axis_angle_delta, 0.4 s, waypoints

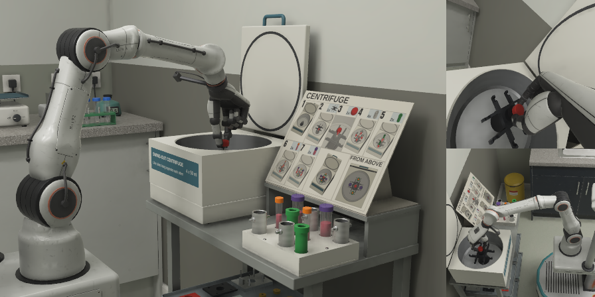R 678 193 208, 0 0 -100, 88 48 0, 13, tips 22 43 176, 22 91 178, 10 64 89, -15 61 80, -31 59 73. Base. Camera -341 -1316 531, 55 81 -19, 83 -56 0

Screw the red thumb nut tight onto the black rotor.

position: -0.1 0.0 -0.6; rotation: -0.77 -0.02 -0.64 0.2; gripper: 0.0; thumb: 0.1 0.9 -0.2; index: 0.1 -0.9 -0.2; middle: 0.0 0.0 0.0; ring: 0.0 0.0 0.0; little: 0.1 -0.1 0.1
base: 0.0 0.0 0.0
